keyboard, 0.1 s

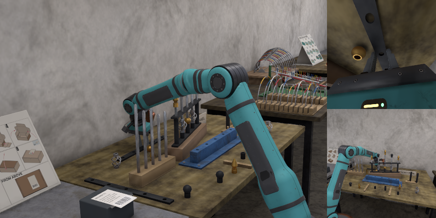R -116 635 1915, 14 97 22, -86 1 52, 30. Base. Camera 1410, -1 23 97, 100 3 0

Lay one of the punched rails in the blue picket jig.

> a1 r21 x10
